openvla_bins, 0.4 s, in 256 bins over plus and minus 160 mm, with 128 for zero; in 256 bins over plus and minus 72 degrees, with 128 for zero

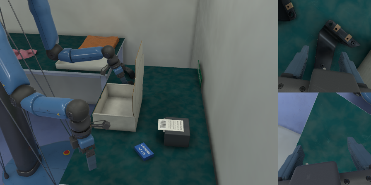R -197 246 922, 2 84 54, -52 -45 73, 94. L -89 -68 1487, 37 71 60, 29 52 -80, 66. Base. Camera 802, 0 -84 -55

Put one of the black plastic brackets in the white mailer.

128 128 128 128 128 128 255 134 138 137 128 128 128 179 128 128 128
